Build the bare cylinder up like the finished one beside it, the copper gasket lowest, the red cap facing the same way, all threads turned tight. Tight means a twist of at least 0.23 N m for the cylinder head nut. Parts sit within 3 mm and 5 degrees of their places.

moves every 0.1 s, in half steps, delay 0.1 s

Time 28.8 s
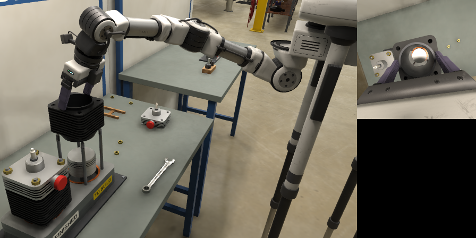C529 R437594441466593514537499593094e517557498

R502504500
R502506498
R502506498
R502506500
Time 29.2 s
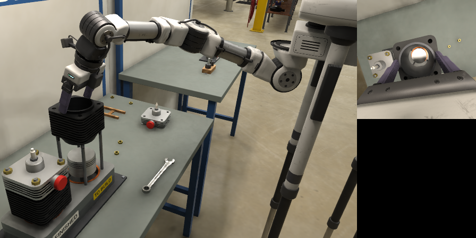C529 R437597441466593515537499593094e516558498

R502504500
R502502500
hold
hold
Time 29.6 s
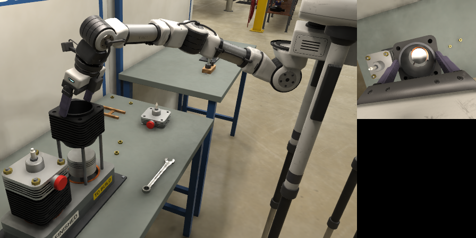C529 R436599441466593514537499593094e516559499

hold
R504510500
R502530500
R502544500
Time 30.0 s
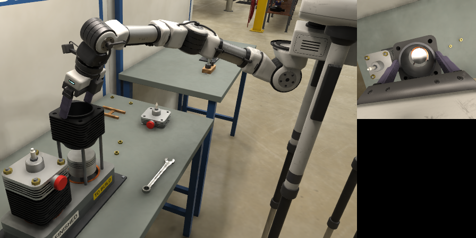C529 R437601440466593514537499593094e516559499

R500546500
R502546500
R502546500
R502546500
